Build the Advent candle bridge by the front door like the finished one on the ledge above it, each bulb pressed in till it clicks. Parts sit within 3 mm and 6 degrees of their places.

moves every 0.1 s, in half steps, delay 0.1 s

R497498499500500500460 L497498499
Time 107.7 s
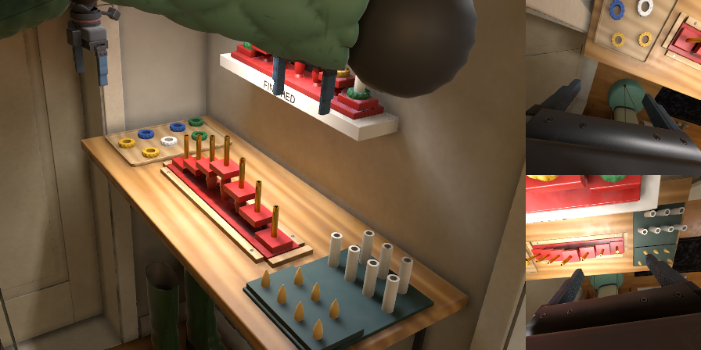C527 R523591507500600500566500425110e532525381 L402614594500600500566500425110e283601579

R501512490500500500460
R505536476502500499460
R509562460501498497460
R515578450502498496474
R519588445
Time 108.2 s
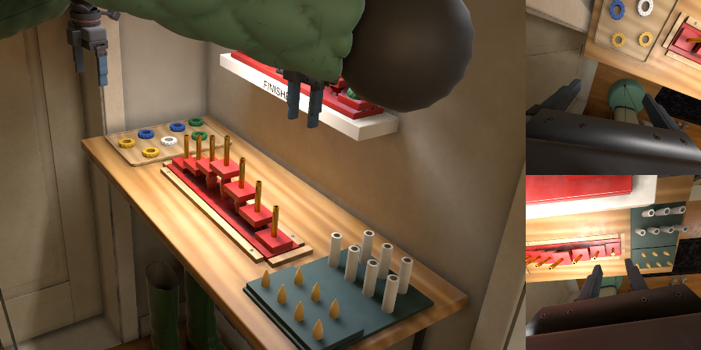C527 R525603500501600501567500426035e530528374 L401614594500600500566500425110e283601579

R521592444503500498500
R523592448
R528590452501498497500
R534588455
R539580464500500500500e495518499
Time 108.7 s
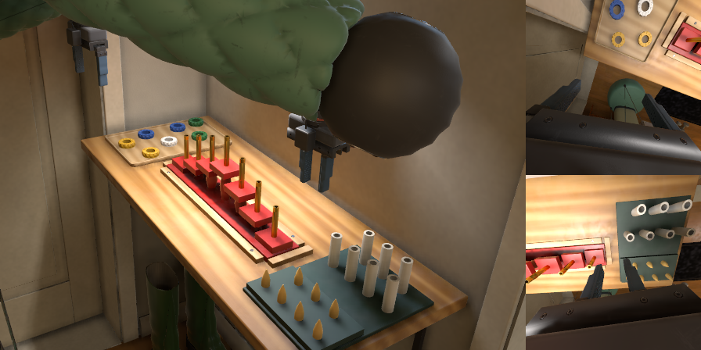C527 R533628486503600502567500426035e526534365 L401614594500600500566500425110e283601579

R547568473499502503500
R553552488498504504500
R541532499497502502500
R517516502
R500506500
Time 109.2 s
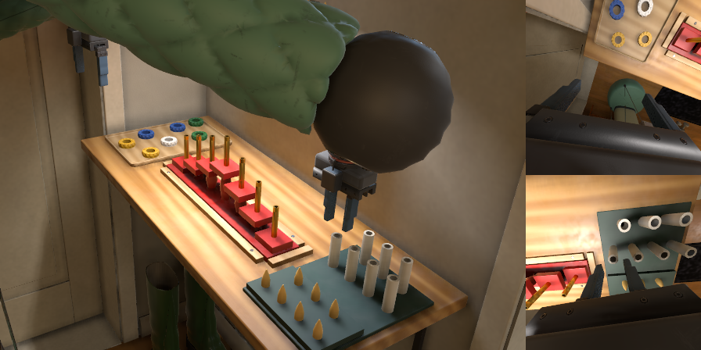C527 R544642483500600500566500425035e525537367 L402614594500600500566500425110e283601579

hold
hold
hold
hold
hold
R498496501
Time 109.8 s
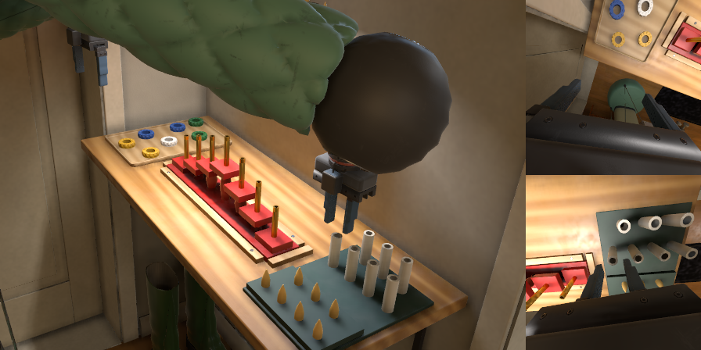C527 R544642483500600500566500425035e525537367 L401614594500600500566500425110e283601579

R496492500
R496492500
hold
hold
hold
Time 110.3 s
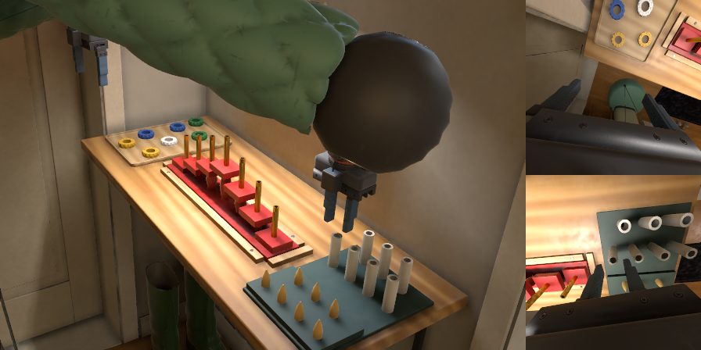C527 R543641483500600500566500425035e525537367 L401614594500600500566500425110e283601579

L498498501
R497496499500502500500 L499498503 B500499501
R496496500 L499498503 B499497502
R495498499 L499498505500502500500 B499495503
R494498497 L500496507 B499494504
R494498497500502500500 L502496508500502500500 B498492505
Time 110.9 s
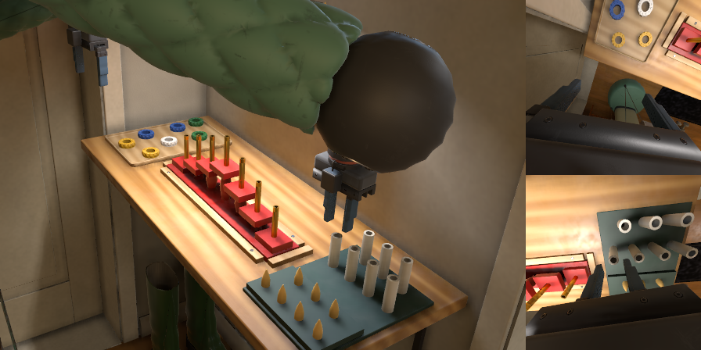C527 R543641483500600500566500425035e527537367 L401614594500600500566500425110e284601578

R493496500500504500500 L503498510 B498491506
R493496500 L502498512500504500500 B498490507
R493496500500502500500 L503498514 B498489508
R490498499500504500500 L502498515502504499500 B497487508
R490498499500504500500 L503498517 B497486509
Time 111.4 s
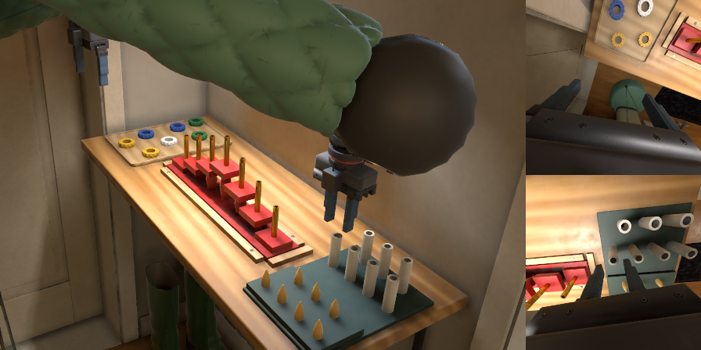C527 R543641483500600500566500425035e532537366 L402614594500600500566500425110e284600573

R489496497500504500500 L503498517500504500500 B497486509
R489496497500504500500 L504498516500504500500 B497486510
R488498500500504500500 L506498519500504500500 B496484510
R487498501500504500500 L506498522500504500500 B496483511
R489496497500504500500 L506496519500504500500 B497484511
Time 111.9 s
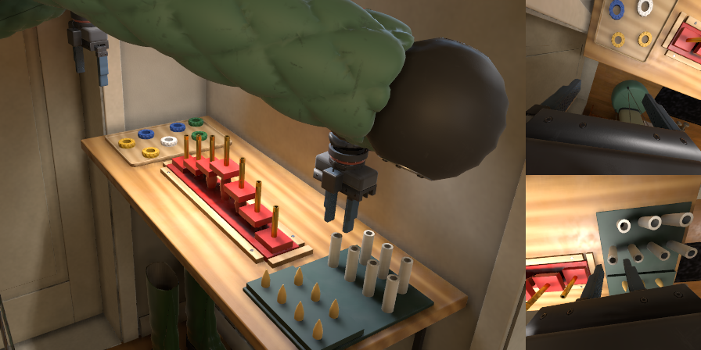C527 R543642483500600500566500425035e538538365 L402614594499600500566500425110e285598566

R489496497500504500500 L505496518500504500500 B497484511
R488498500500504500500 L505498520499504498500 B496483511
R488498500500504500500 L503498521501504497500 B496483511
R487496498500504500500 L504498519502504499500 B497484511
R487496498500506500500 L505498518500504500500 B497484510
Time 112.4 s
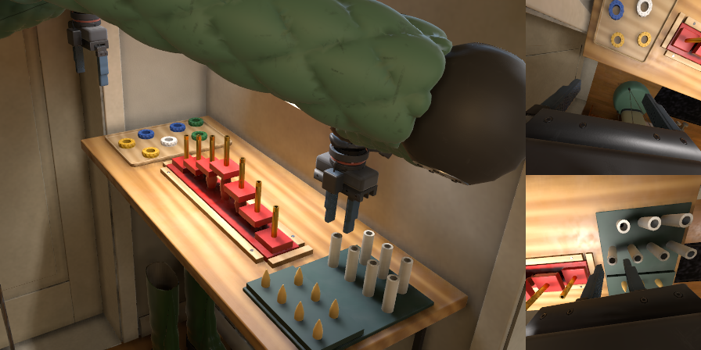C527 R544641482500600500566500425035e546538365 L402614594500600500566500425110e286597558

R488496500 L506498519500504500500 B497485510
R490496499500504500500 L504498519500504500500 B497486509
R488496500 L501498518500504500500 B497486509
R490498499500504500500 L502498515500504500500 B497487509
R490496499 L502498512 B498488508
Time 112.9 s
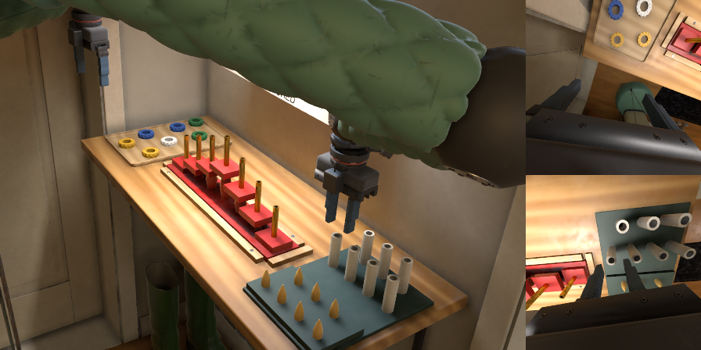C527 R544642482500600500566500425035e552538365 L402614594500600500566500425110e288595552

R492496498501502497500 L502498512500502500500 B498490507
R493496500499502498500 L502498511500504500500 B498491506
R493498500500502500500 L501498509 B498492505
R493496500500502500500 L500498507 B498494504
L499498505 B499495503
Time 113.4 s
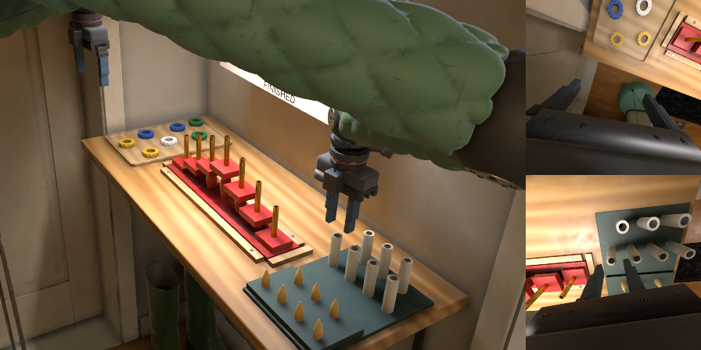C527 R544642482500600500566500425035e556539365 L402614593499600500566500425110e290594548

L498498504 B500497502
B500498501
hold
hold
hold
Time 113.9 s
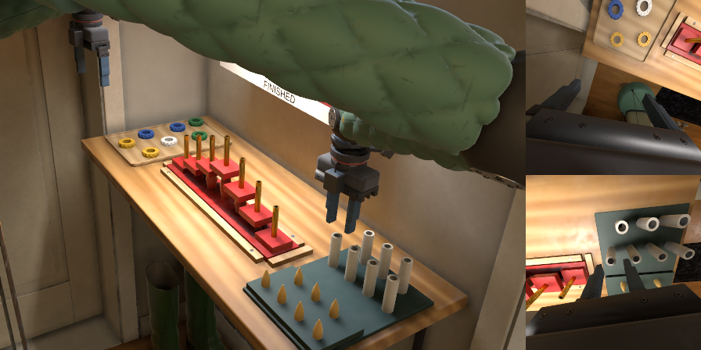C527 R544642482500600500566500425035e557539365 L403614593499600500566500425110e290594547

R495514503
R491532505
R493538504
R498532501
R497530499
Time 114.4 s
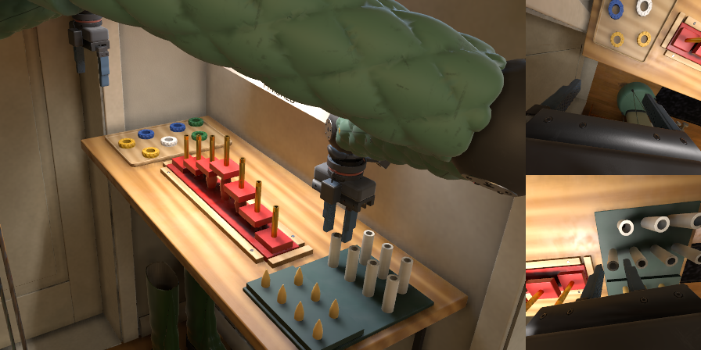C527 R544649483500600500566500425035e556542368 L402614593499600500566500425110e290594547

R499530498
R497524499
R497514499
R497506499
hold
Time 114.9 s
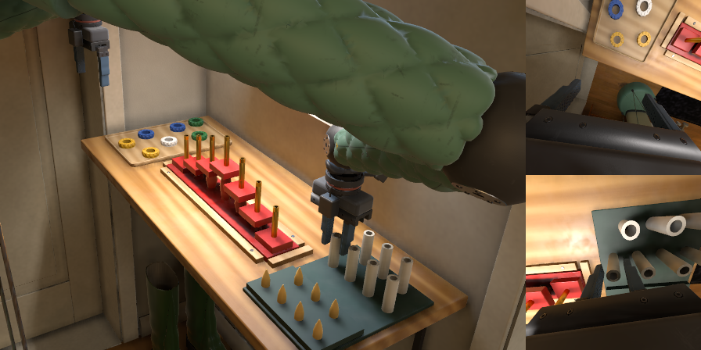C527 R544655483500600500566500425035e555545369 L402614593499600500566500425110e290594547

hold
R499496498500500500483
hold
hold
hold
R497494499500500500497
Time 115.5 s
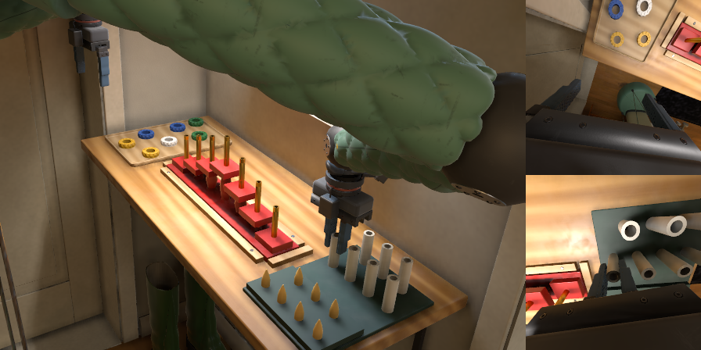C527 R544655483500600500566500425020e555545369 L402614593499600500566500425110e290594547

R497480499
R497464499
R499446498
R494434501
R476428511
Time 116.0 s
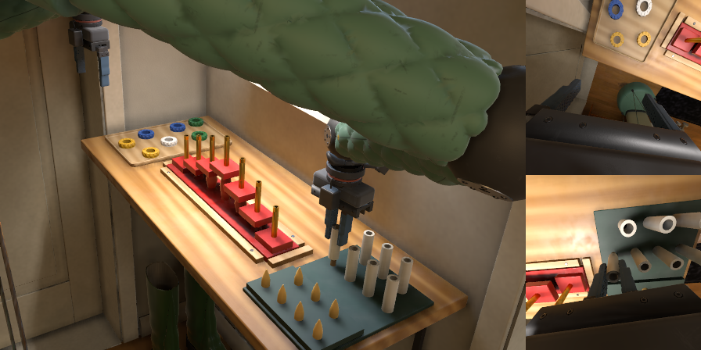C527 R544647483500600500566500425020e556541367 L402614593499600500566500425110e290594547

R449432524
R431436537
R420440546
R413448550e504508567
R413456552
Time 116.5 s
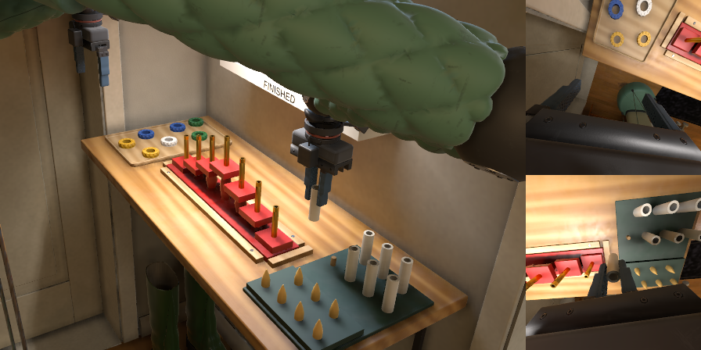C527 R528630492500600500566500425020e557540375 L402614593499600500566500425110e290594547

R411460558
R411466558
R413468561
R415472565
R418478570
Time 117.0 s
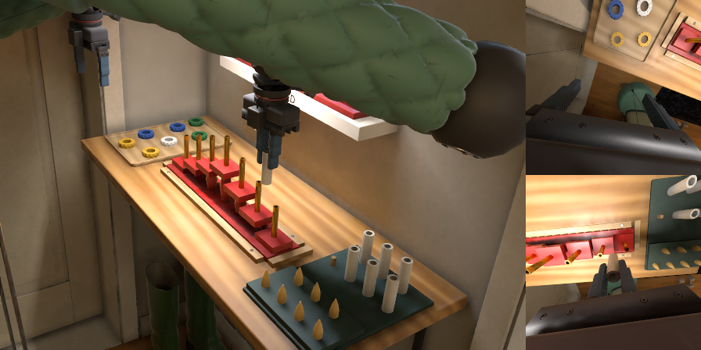C527 R505621508500600500566500425020e556545397 L402614594499600500566500425110e290594547

R420482574
R423486579
R428490580
R432494587
R436498590
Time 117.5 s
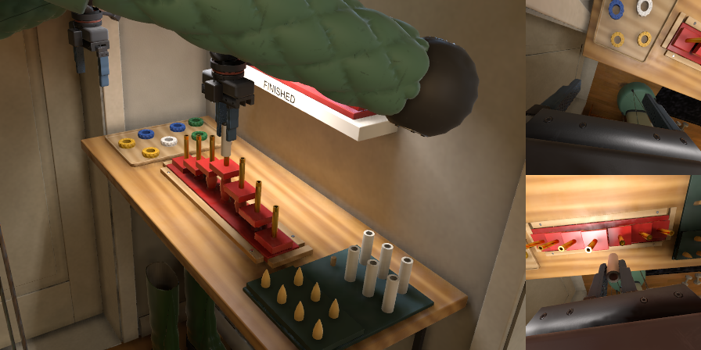C527 R484618530500600499566499425020e548551425 L402614594499600500566500425110e290594547

R441504589
R444508592
R450512593
R456516592
R458522596
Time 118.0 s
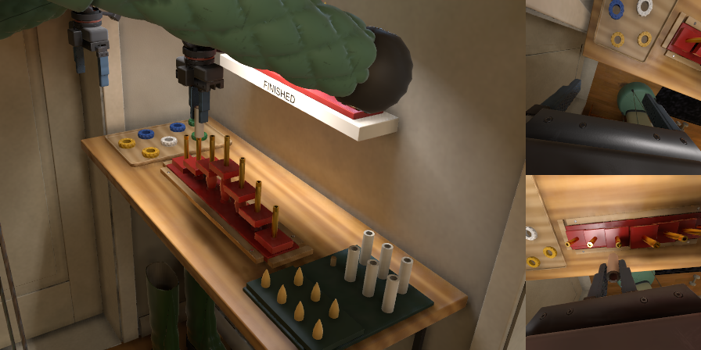C527 R469621555500600499566499425020e534554451 L402614594499600500566500425110e290594547

R463526593
R470528580
R478526561
R489522534
R499516510
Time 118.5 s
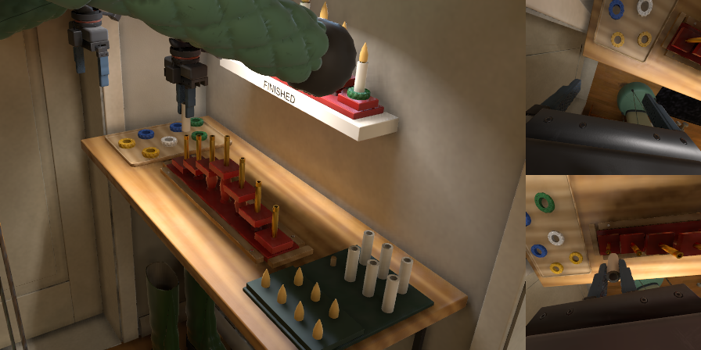C527 R461628577500600499566499425020e521557467 L402614594500600500566500425110e290594547

R502510496
hold
R501498497502500499500
hold
hold
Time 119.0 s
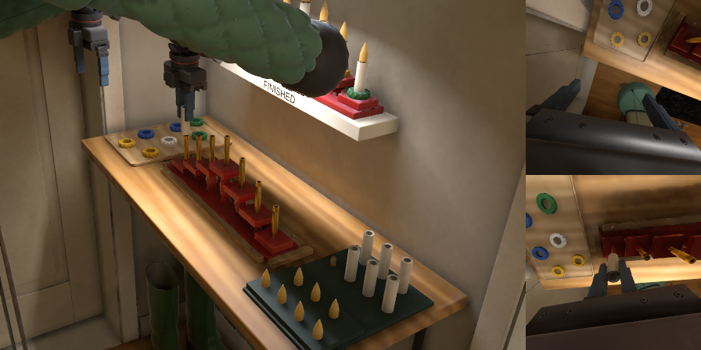C527 R461630577500600500566500425020e521557467 L402614594500600500566500425110e290594547

R501496497
hold
hold
hold
R500496496
R501496495
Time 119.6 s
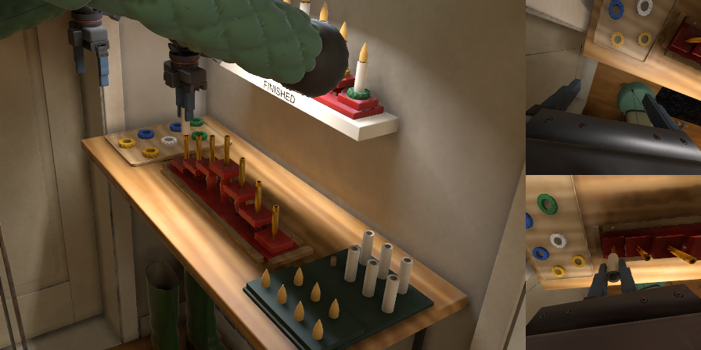C527 R461630577500600500566500425020e521557467 L402614594500600500566500425110e290594547

R503496494
hold
hold
R501502497
R501506497
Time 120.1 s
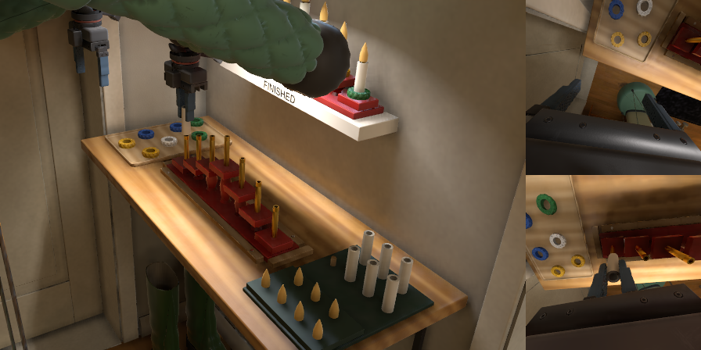C527 R461631577500600500566500425020e521557467 L402614594500600500566500425110e290594547

R501510497
R501510497
hold
hold
hold
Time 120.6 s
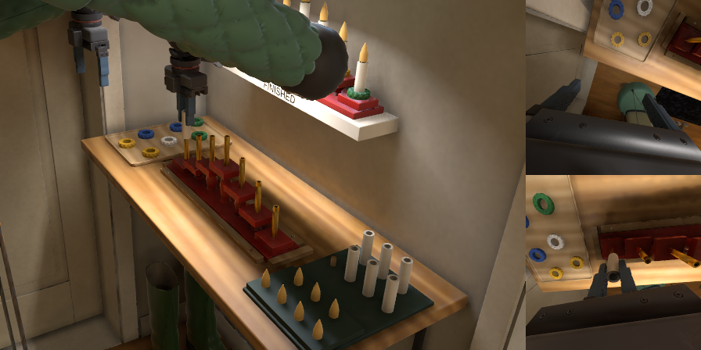C527 R461633577500600500566500425020e521558466 L402614594500600500566500425110e290594547

R501520497
R501544497
R501558497
R501558497
R500548496
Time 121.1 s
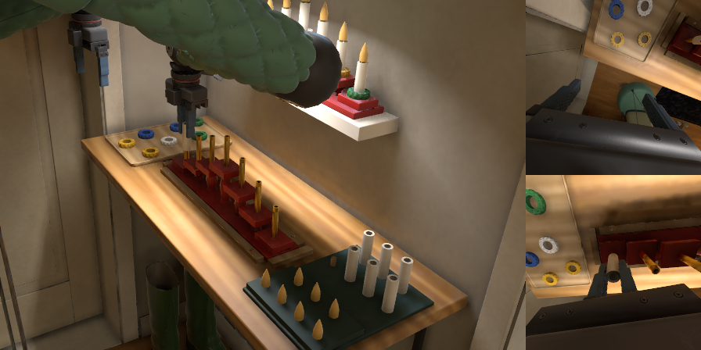C527 R462645577500600500566500425020e518563466 L402614594500600500566500425110e290594547

R500530496
R500512496
R500504496500500500516
hold
hold
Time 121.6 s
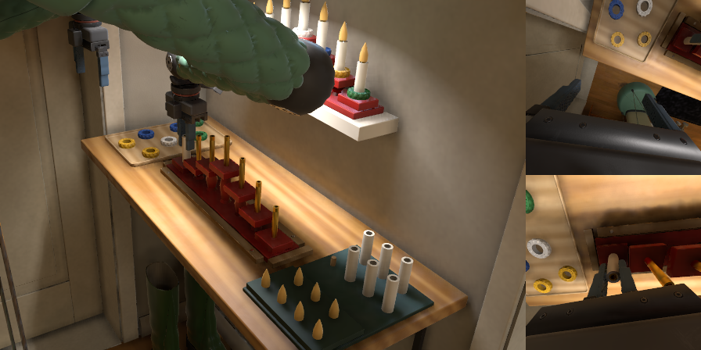C527 R461650577500600500566500425035e516565466 L402614594500600500566500425110e290594547

hold
R501494497
R501484497e491504508
R497470495
R482460473499500503500
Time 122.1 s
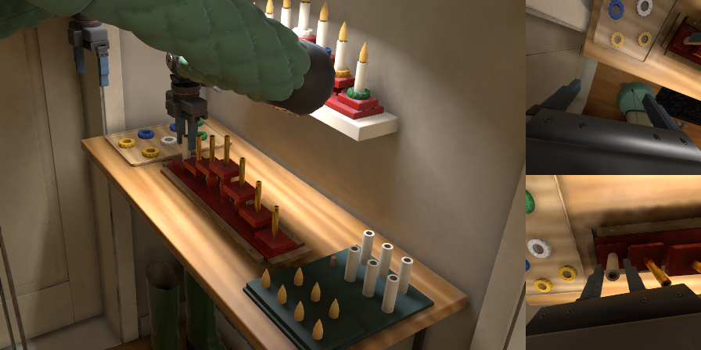C527 R461647577500600500566500425036e517564466 L402614594500600500566500425110e290594547

R471454445498502504500
R485458417497506502500
R511462402498510501500
R538472397500514500500
R557480403502516499500e552502415
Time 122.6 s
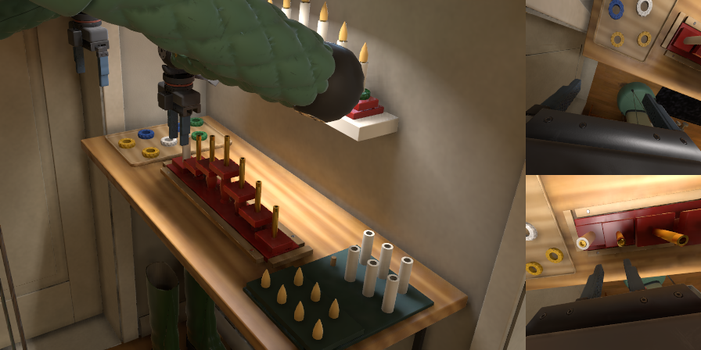C527 R461637556499600499561500421036e529562451 L402614594500600500566500425110e290594547

R566488409500516500500
R568490410500516500500
R568488410500512500500
R567488408498510501500
R567490411498508501500
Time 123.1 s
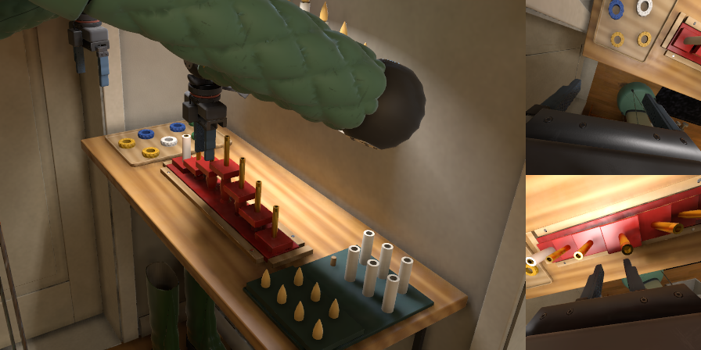C527 R479634533499600500551500414036e543560425 L402614594500600500566500425110e290594547

R568490410498508501500
R574490412498508501500
R578492414498508501500
R580494422500508500500
R585496428501510497500
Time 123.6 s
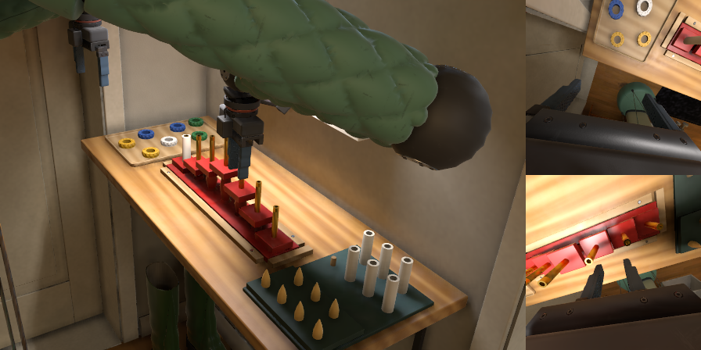C527 R499633510498600499544500410036e553552398 L402614594500600500566500425110e290594547

R587500431501512497500
R588506433501512497500
R588514433501512497500
R587518434500512500500
R587522434500514500500
